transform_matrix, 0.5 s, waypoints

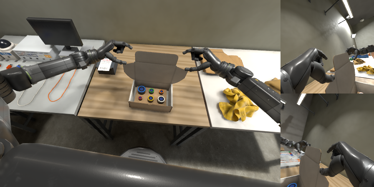R 522 -144 1060, 14 87 -46, 53 33 78, 41, tips 15 9 125, 15 85 125, 6 44 74, -10 40 66, -22 39 59. L 522 141 1061, 14 -87 -47, -53 33 -78, 41, tips 15 -9 124, 14 -85 126, 6 -43 74, -10 -40 66, -21 -39 60. Base. Head 8 57. Camera 64 10 1447, 54 8 -84, 14 -99 0
right matrix: -0.836 0.530 0.144 0.522 0.358 0.327 0.875 -0.144 0.417 0.782 -0.463 1.060; gripper: 0.041; thumb: 0.015 0.009 0.125; index: 0.015 0.085 0.125; middle: 0.006 0.044 0.074; ring: -0.010 0.040 0.066; little: -0.022 0.039 0.059
left matrix: -0.838 -0.527 0.143 0.522 -0.358 0.332 -0.873 0.141 0.413 -0.782 -0.467 1.061; gripper: 0.041; thumb: 0.015 -0.009 0.124; index: 0.014 -0.085 0.126; middle: 0.006 -0.043 0.074; ring: -0.010 -0.040 0.066; little: -0.021 -0.039 0.060
base: 0.000 0.000 0.000
head: 0.142 0.992

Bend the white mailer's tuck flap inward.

right matrix: -0.853 0.504 0.140 0.522 0.341 0.334 0.879 -0.137 0.396 0.797 -0.456 1.054; gripper: 0.039; thumb: 0.015 0.011 0.125; index: 0.015 0.083 0.125; middle: 0.006 0.044 0.075; ring: -0.010 0.041 0.065; little: -0.021 0.039 0.060
left matrix: -0.851 -0.506 0.136 0.520 -0.339 0.333 -0.880 0.134 0.400 -0.796 -0.455 1.054; gripper: 0.039; thumb: 0.015 -0.011 0.124; index: 0.014 -0.084 0.126; middle: 0.006 -0.043 0.073; ring: -0.010 -0.041 0.066; little: -0.021 -0.039 0.059
head: 0.144 0.991
